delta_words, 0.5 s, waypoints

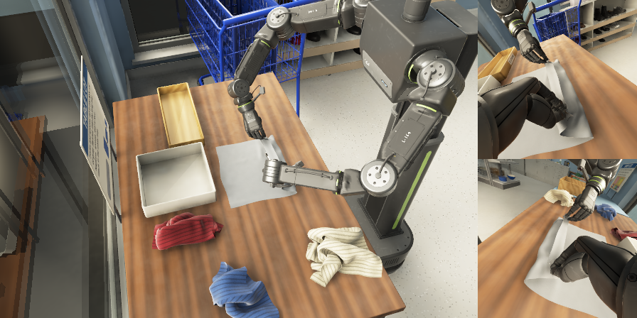R 60 1050 1086, 38 92 10, 13 5 -99, 0, tips 11 37 103, 14 43 106, 2 43 107, -10 39 102, -23 40 91. L 117 1050 874, 37 92 12, 37 -3 -93, 0, tips 12 -30 103, 18 -40 105, 2 -41 107, -10 -38 102, -23 -40 92. Base. Camera 1906, -2 74 68, 100 3 0

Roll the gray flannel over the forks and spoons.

R left 20 down 17 near 3 tipaway 1 tipright 4t504518491i502486494m501491495r500500500 L left 20 down 14 near 7 tipaway 1 tipright 4t504475488i497517492m502511493r500499500l500500500 B500500500
